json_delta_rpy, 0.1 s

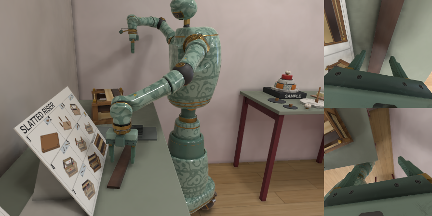R 361 -343 372, 0 -1 -100, -1 -100 1, 110. L 440 612 25, 0 0 -100, -98 22 0, 68. Base. Camera 431 1385 485, -17 -94 -31, -99 16 4

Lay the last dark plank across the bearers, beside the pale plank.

{"left": {"position": {"x": -0.7, "y": -0.2, "z": -1.9}}}
